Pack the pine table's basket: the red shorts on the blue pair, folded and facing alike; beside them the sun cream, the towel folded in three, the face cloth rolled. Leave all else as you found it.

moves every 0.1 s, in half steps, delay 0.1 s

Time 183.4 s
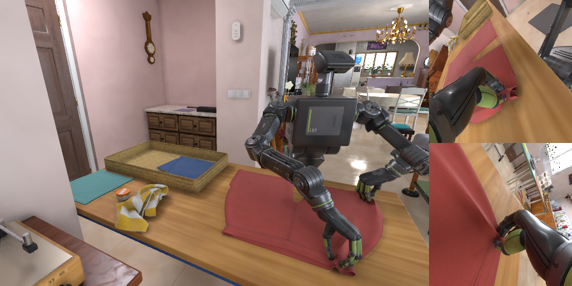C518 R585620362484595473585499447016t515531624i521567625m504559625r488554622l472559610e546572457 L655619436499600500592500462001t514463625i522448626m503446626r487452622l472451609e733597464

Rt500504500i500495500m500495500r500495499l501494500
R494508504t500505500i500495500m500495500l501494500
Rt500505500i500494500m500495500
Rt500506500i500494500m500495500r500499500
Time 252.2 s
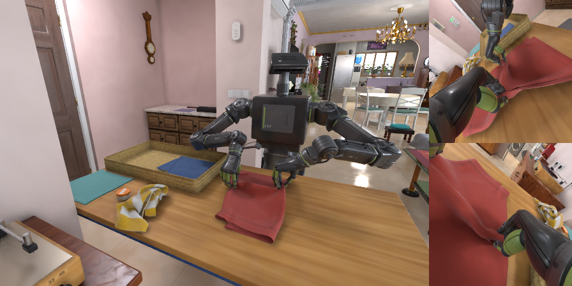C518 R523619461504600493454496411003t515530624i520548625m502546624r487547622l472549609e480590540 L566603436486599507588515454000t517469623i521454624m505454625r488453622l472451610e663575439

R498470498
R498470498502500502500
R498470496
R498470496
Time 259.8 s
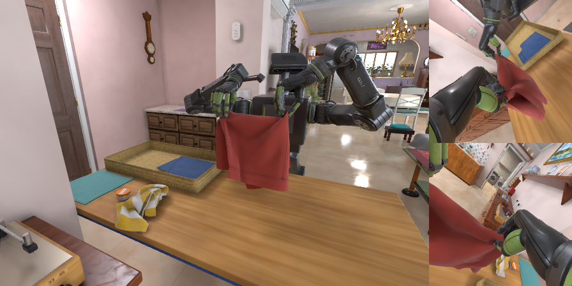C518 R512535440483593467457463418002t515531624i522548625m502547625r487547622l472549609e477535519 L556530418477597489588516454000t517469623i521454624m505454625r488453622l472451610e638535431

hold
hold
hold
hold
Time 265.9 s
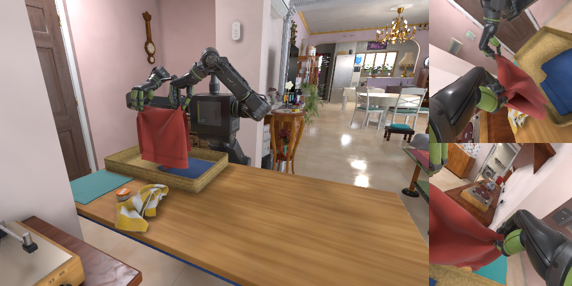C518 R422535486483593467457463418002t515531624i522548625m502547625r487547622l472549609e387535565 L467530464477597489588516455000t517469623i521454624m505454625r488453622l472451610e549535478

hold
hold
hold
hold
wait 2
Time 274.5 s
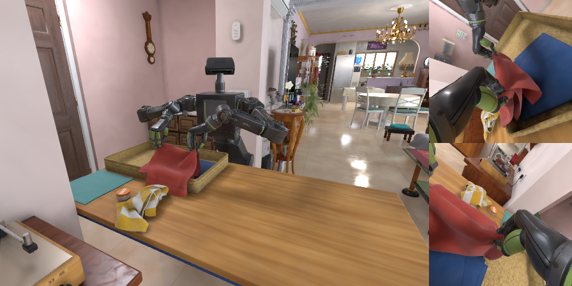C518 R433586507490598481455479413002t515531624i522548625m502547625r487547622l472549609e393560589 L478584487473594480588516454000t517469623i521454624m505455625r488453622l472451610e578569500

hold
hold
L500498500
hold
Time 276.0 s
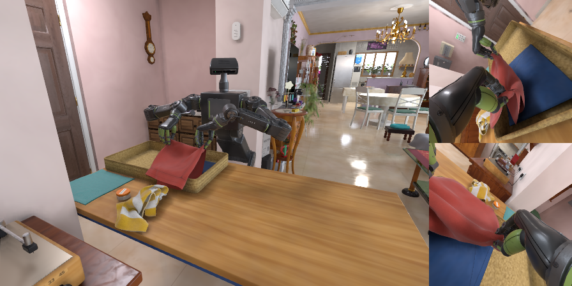C518 R443586524490598481456479413002t515531624i522548625m502547625r487547622l472549609e400561604 L488584504472594479588516455000t517469623i521454624m505455625r488453622l472451610e588569516

L484498516
hold
hold
hold
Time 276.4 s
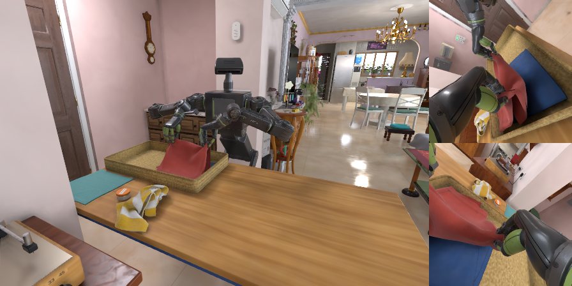C518 R444586529490598481455479413002t515531624i522548625m502547625r487547622l472549609e402561615 L490584509472594479587516454000t517469623i521454624m505455625r488453622l472451610e589568521

hold
hold
hold
hold
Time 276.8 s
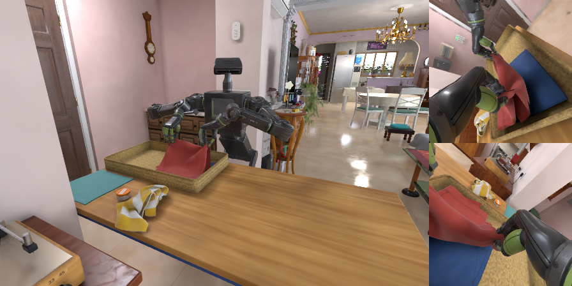C518 R445586529490598482455479413002t515531624i522548625m502547625r487547622l472549609e401561614 L490585508472594479587516454000t517469623i521454624m505455625r488453622l472451610e590568521

hold
hold
R502500504 L502500504
R502504508 L502504508
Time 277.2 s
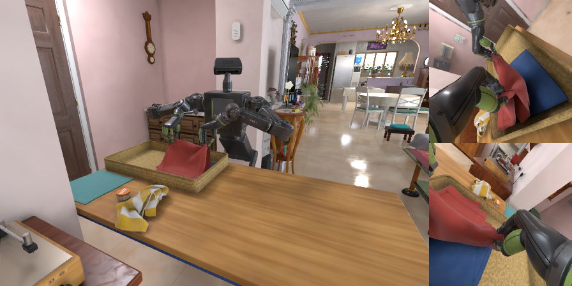C518 R444586529490598482455479413002t515531624i522548625m502547625r487547622l472549609e401561615 L490585509472594479587516454000t517469623i521454624m505455625r488453622l472451610e590568521

R504512514 L502512514
R504520518 L504518520498500498500
R504520520 L506520522
R504520520 L506520522
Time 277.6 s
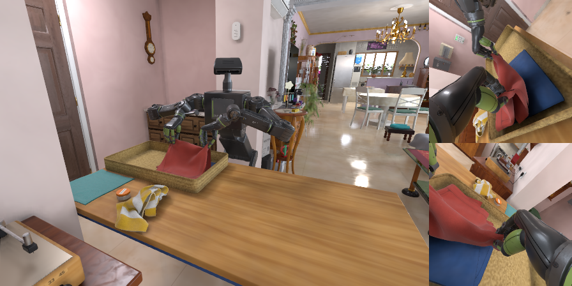C518 R446588531490598482455479413002t515531624i522548625m502547625r487547622l472549609e401562615 L491587510473594479588515454000t517469623i521454624m505455625r488453622l472451610e591569522

R506522518 L506522522500500498500
R506522518 L504522520498500496500
R504522520 L504522520
R504522520 L506520522
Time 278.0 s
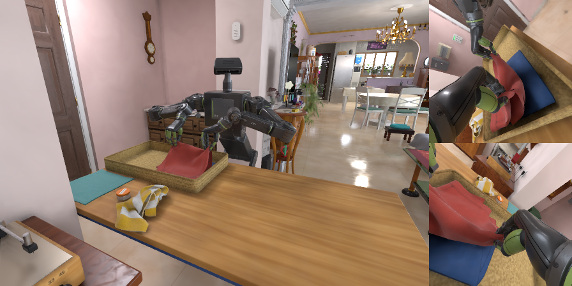C518 R447593534490598481455479413002t515531624i522548625m502547625r487547622l472549609e401564617 L493591514474594478588514454000t517469623i521454624m505455625r488453622l472451610e594571523

R506522520 L506520522500500498500
R506522520 L506522522500500496500
R506522518 L504522522
R504522518 L504520522498500498500
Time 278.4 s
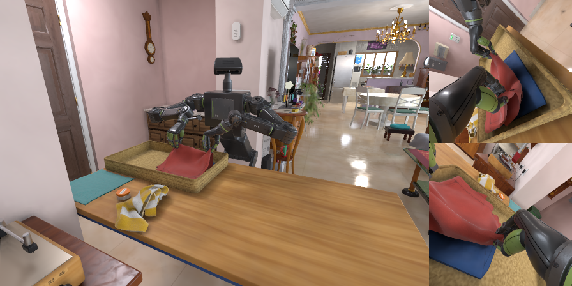C518 R449597537490598481455479413002t515531624i522548625m502547625r487547622l472549609e401567619 L495596517475594478588512454000t517469623i521454624m505455625r488453622l472451610e596573525

R504520518 L506520522498500498500
R504518518 L504518518
R502510512 L500510514500500498500
L498504508
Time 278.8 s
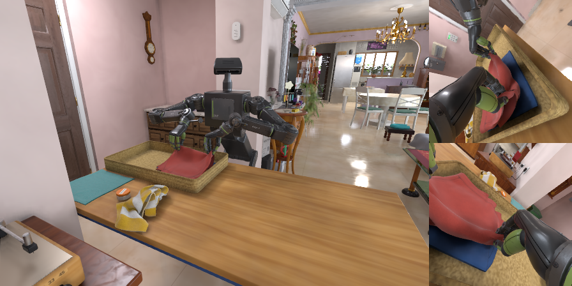C518 R450601540490598481455479413002t515531624i522548625m502547625r487547622l472549609e401569620 L496600521476594477588511454000t517469623i521454624m505455625r488453622l472451610e598574526

hold
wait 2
R498502504
R496504504 L496502506
R496506506 L496504508
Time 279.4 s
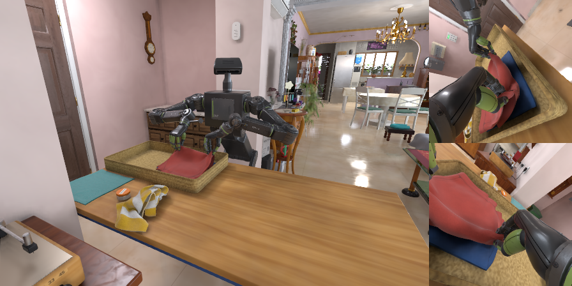C518 R450601541490598481455479413002t515531624i522548625m502547625r487547622l472549609e401570620 L496600521476594477588511454000t517469623i521454624m505455625r488453622l472451610e598574526

R496506506
hold
hold
hold
R500504506 L500504508
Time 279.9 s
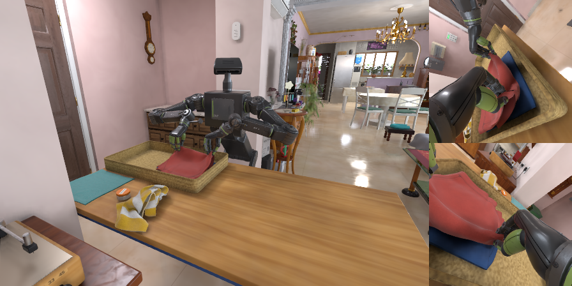C518 R450602541490598482455479413002t515531624i522548625m502547625r487547622l472549609e401570621 L496601521476594477588511454000t517469623i521454624m505455625r488453622l472451610e598575526

R502506510 L502506512498500498500
R502508512 L502508514
R502508514498500500500e514502468 L502508514
R502508514 L502508512500500496500
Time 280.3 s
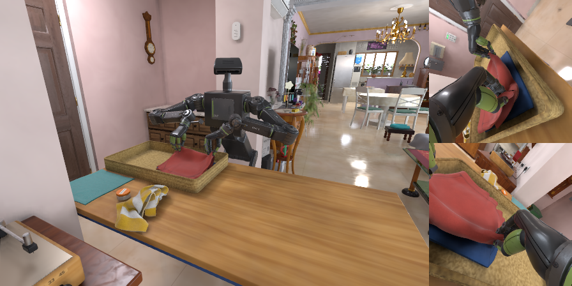C518 R451603542490598481455479413002t515531624i522548625m502547625r487547622l472549609e401571621 L497602523477594476588510454000t517469623i521454624m505455625r488453622l472451610e598575526

R502508512498500502500 L502508512
R500510512 L502506512
R502510512 L502508514498500498500
R502508512498502500500 L502508514
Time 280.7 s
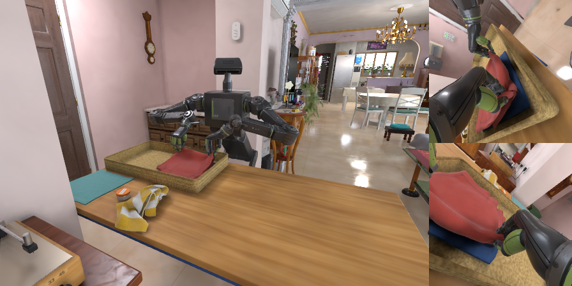C518 R451605544489597480455478413002t515531624i522548625m502547625r487547622l472549609e401571622 L498603524478595476588509454000t517469623i521454624m505455625r488453622l472451610e599575527

R502508512 L502508514
R502510514 L502508512500500496500
R502510514498500500500 L502508514
R502510512 L502508514
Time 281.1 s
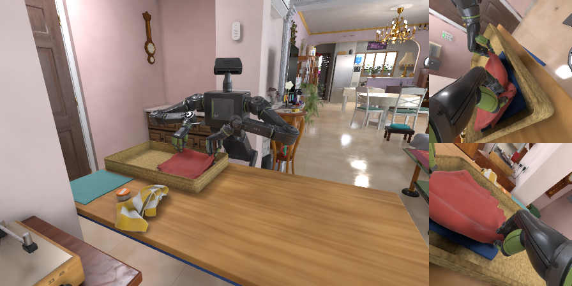C518 R452606546489597479454477414002t515531624i522548625m502547625r487547622l472549609e401572622 L499605525480595476589507454000t517469623i521454624m505455625r488453622l472451610e600576527

R500510510 L502510512
R500512510 L502510510
R500512510 L500510510
R500512508 L500510510
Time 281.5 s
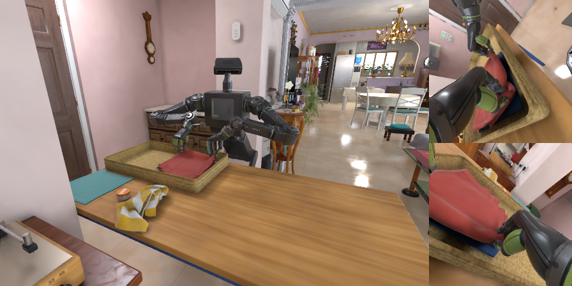C518 R453608548489597479454476414002t515531624i522548625m502547625r487547622l472549609e401573623 L500607527480595476589507454000t517469623i521454624m505455625r488453622l472451610e601576528

R500512508 L500510510
R500512508 L500512510
R500512508 L500510510
hold
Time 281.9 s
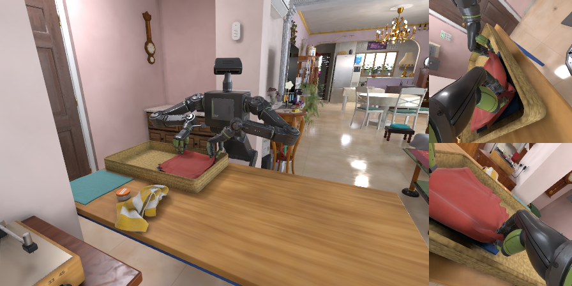C518 R454610548489597479454476414002t515531624i522548625m502547625r487547622l472549609e402575624 L500609528480595476589507454000t517469623i521454624m505455625r488453622l472451610e601577529

L498502508
hold
hold
R498502504500500502500t503528490i497483492m503492496 Lt501474490i497514493m500506496l500499500
Rt501519494i498494497m501500498r500507501l498506501 L498502506t500482495i499504498m500497499r499493501l498493501
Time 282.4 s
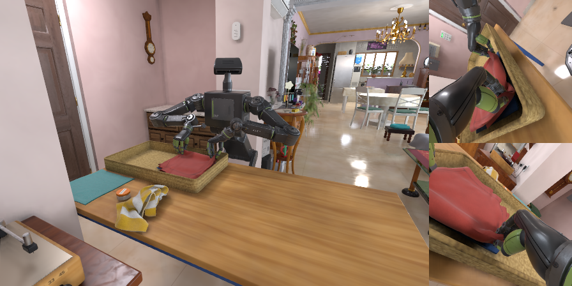C518 R454610549489597479454476414002t515531624i522549625m502547625r487547622l472549609e402575624 L500609528480595476589507454000t517469623i522454624m505455625r488453622l472451610e602577529

Rt500502499i499511500m501510499r499516501l499516501 Lt499498500i500488502m500487501r499485501l497484501
Rt499493501i500517501m499520500r500517500l500520501 Lt498506501i499479502m500477503r500480501l500484500
R496502504t500491501i500518499m500519500r501517500l501513499 Lt498509501i499482501m500481501r501488500l501488499
Rt500491501i500515499m501516500r501508499l501506499 Lt499509501i499486500r501493499
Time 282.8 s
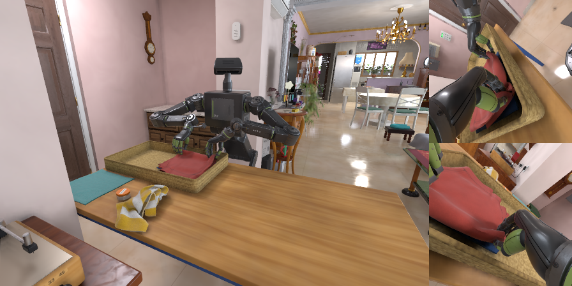C518 R454610549488597479455476414018t515529624i521561626m504562625r487563622l471566610e402575624 L500609528480595476589507454016t515470624i521439626m504438626r487436623l471436610e602578529

Rt500497500i500506499m500505500r500505500l501504499 L498502504t500503500i500495499m500496499r500497499l501495499
R496504502498498500500i500501500 L500502504m500499500
Rt500501500r500501500 Ll501497500
R496500504500500500500m500499500 L498498506500502498500
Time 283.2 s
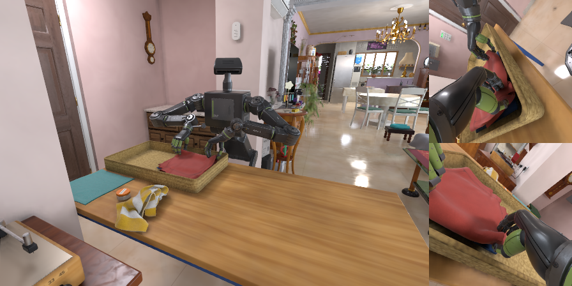C518 R453610548489597478455475414032t515523624i521570625m504570625r487570622l473571609e402575625 L501609528480595476589507454029t515475624i521431625m504431625r487432622l472430609e602577529

R492488502502500500500i500499500m500499500 L498488506500502496500
R490476498502500498500 L498476504502500496500
R488470496502500498500 L498468502502500494500
R488470496 L498468502502500494500m500501500
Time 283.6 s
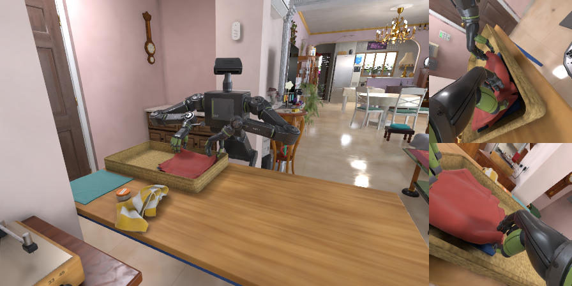C518 R452607548489597479455477414031t515524625i521569625m504569625r487570622l473572609e401573625 L501605527482595477589506454029t515475624i521431625m504431626r487431622l473429609e601576528

R488470496502500500500e508480458 L496468504504500494500
R488468494504500498500 L498470500504500494500
R488460484 L500466482504498494500
R488454474502500498500 L502462466506494494500
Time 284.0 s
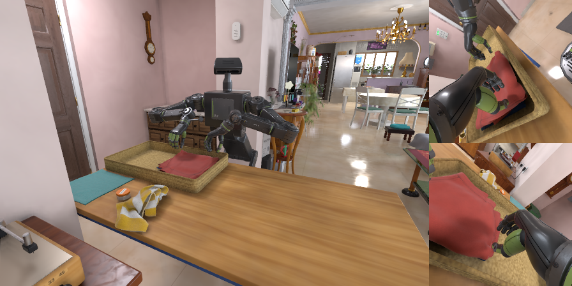C518 R450599546490598482455479413031t515524625i521569625m504569625r487570622l473572609e400568623 L501599526486597479589503454029t515475624i521431625m504432626r487431622l473429609e598572525

R488450468504500498500 L502458458508490496500
R488448466 L502458458508490496500
R488448468502500498500 L502458458508492494500
R486448468502500498500e522470440 L502460458508492494500
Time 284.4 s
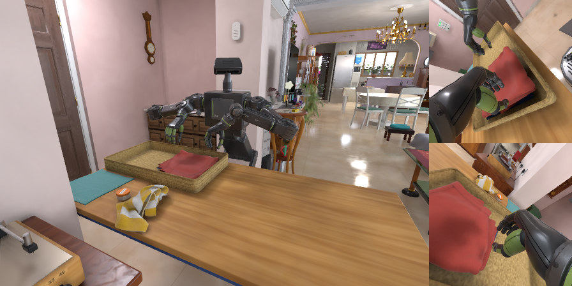C518 R448588538491598484455482413031t515524625i521569625m504569625r487570622l473572609e400563618 L502589516490598484592503460029t515475624i521431625m504432626r487431622l473429609e596568523

R486448468502500498500e522466440 L502460458506490494500
R488448468502500498500 L502458458506490494500e484478490
R488448468502500498500 L502458456508492494500e484474490
R488450470502500498500 L502462460506492494500e484480492
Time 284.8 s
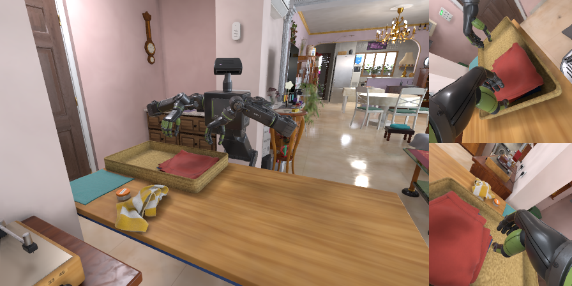C518 R445576530492599486455485412031t515524625i521569625m504569625r487570622l473572609e401556613 L503580506495599489594501467029t515475624i521431625m504432626r487431622l473429609e592562520

R492472484 L502478478504494496500
hold
hold
hold
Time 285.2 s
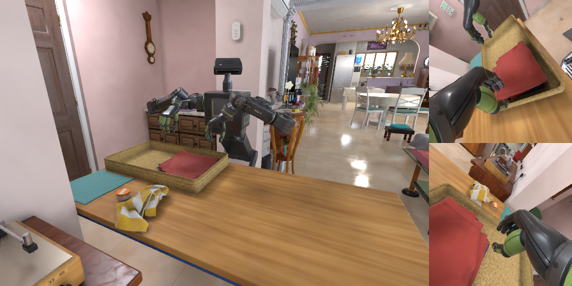C518 R444571527493599488455486412031t515524625i521569625m504569625r487570622l473572609e403552610 L504576501498600492595500470029t515475624i521431625m504432626r487431622l473429609e590558519

hold
B506500500
B517500500
B529500501
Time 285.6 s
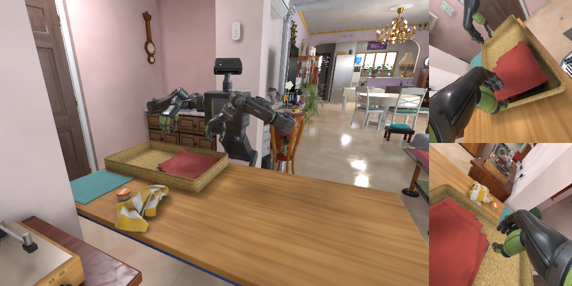C518 R444571526493599487455485412031t515524625i521569625m504569625r487570622l473572609e402552609 L504576501498600491595500470029t515475624i521431625m504432626r487431622l473429609e589558518

B538499501
B543498500
B548499501
B548500502
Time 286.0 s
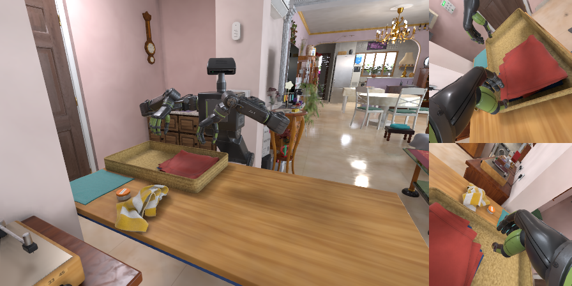C518 R434571513494599487455485412031t515524625i521569625m504569625r487570622l473572609e396552592 L494575487498600491595499470029t515475624i521431625m504432626r487431622l473429609e582559505

B545500502
B538500501
B527500501
B515500501
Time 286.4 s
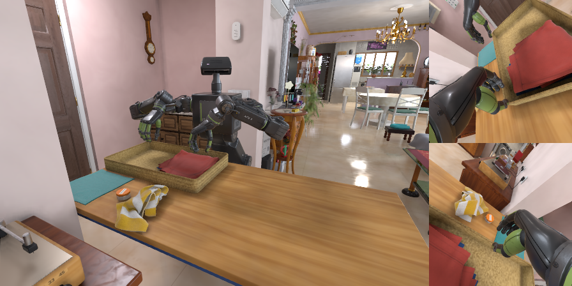C518 R427572493493599488455486412031t515524625i521569625m504569625r487570622l473572609e389552573 L487577468498600492596499470029t515475624i521431625m504432626r487431622l473429609e574559489

hold
hold
hold
R498500498
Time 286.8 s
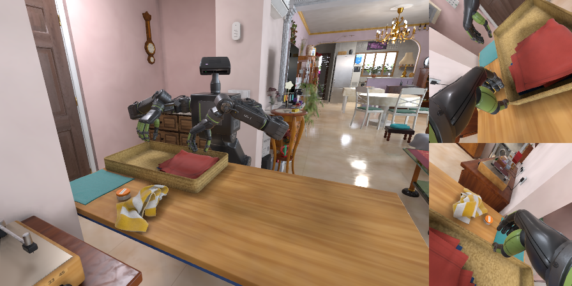C518 R427571493493599487455485412031t515524625i521569625m504569625r487570622l473572609e387552570 L487576468498600491596499471029t515475624i521431625m504432626r487431622l473429609e573559485

hold
hold
hold
hold
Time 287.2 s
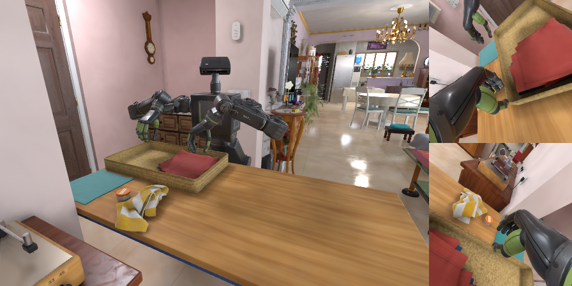C518 R426572492493599487455486412031t515524625i521569625m504569625r487570622l473572609e387552570 L486577467498600492596499471029t515475624i521431625m504432626r487431622l473429609e572559485

hold
hold
R502508504502488502500t500496500i500504500m500504500r500504500l500504500
R504518506504476506500
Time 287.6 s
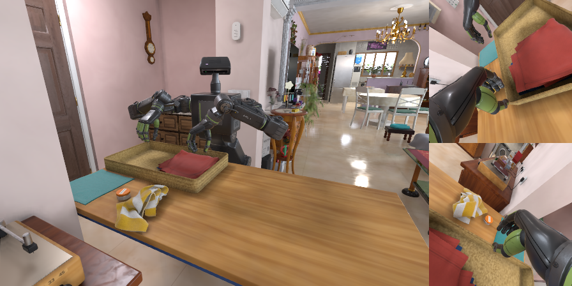C518 R427572492493599487456486411031t515524625i521569625m504569625r487570622l473572609e387552570 L486577467498600492596499471029t515475624i521431625m504432626r487431622l473429609e572559485

R506522506504472506500t500497500
R506520506504472506500
R506520506506472506500
R506520506506472506500
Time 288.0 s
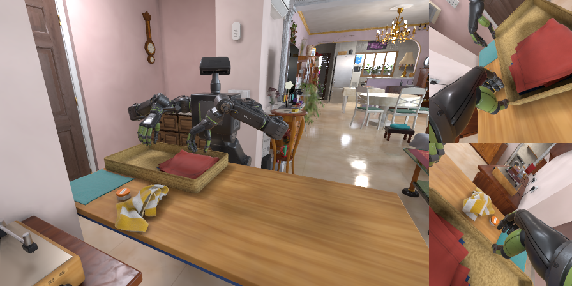C518 R428577493491599489476487404038t515520625i521573625m504573625r487574622l473575609e385554573 L486577467498600492596499471029t515475624i521431625m504432626r487431622l473429609e572559485

R506520506504472506500
R506520506504472508500
R506520508504472508500
R506520508504474506500
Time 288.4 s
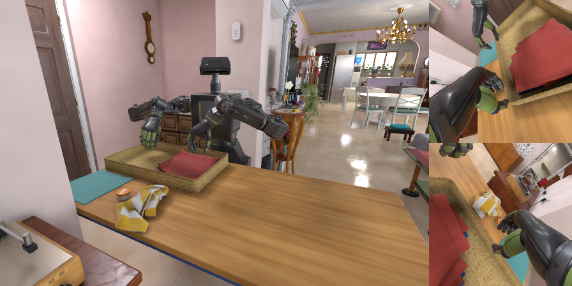C518 R429582494487599491498491400038t515520625i521573625m504573625r487574622l473575609e384556576 L486577467498600492596499471029t515475624i521431625m504432626r487431622l473429609e572559485

R506520506506474506500
R504520506506472506500
R504520506504472506500
R506520506504472506500
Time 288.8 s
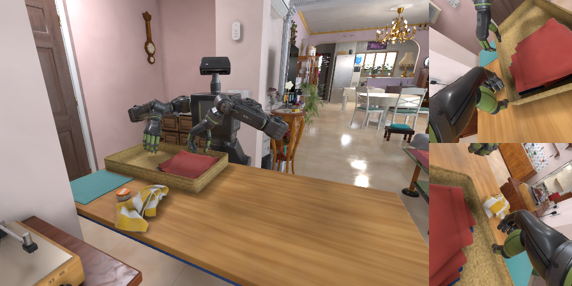C518 R430586495484598492519495402038t515520625i521573625m504573625r487574622l473575609e383558578 L486577467498600492596499471029t515475624i521431625m504432626r487431622l473429609e572559485

R506520506506472506500
R506520506504474506500e498498504
R506522508500474506500
R508520508496474506500
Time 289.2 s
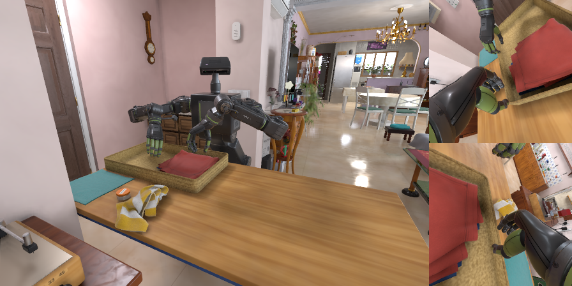C518 R431591496481598492539500408038t515520625i521573625m504573625r487574622l473575609e383558579 L486577467498600492596499471029t515475624i521431625m504432626r487431622l473429609e572559485

R508522508496474506500
R508522508494472506500
R508522508494472504500
R508522510496474504500
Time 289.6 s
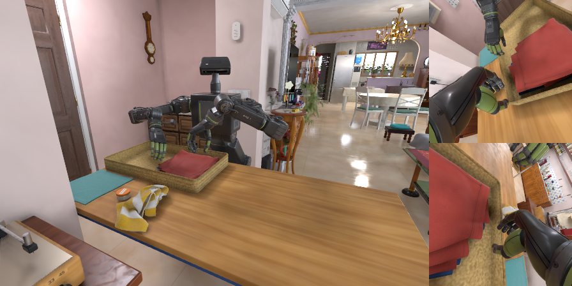C518 R433596497479596484557499418038t515520625i521573625m504573625r487574622l473576609e382561582 L486577467498600492596499471029t515475624i521431625m504432626r487431622l473429609e572559485

R508522508496474506500
R508522508494474506500
R508522508494474506500
R508522508494474506500
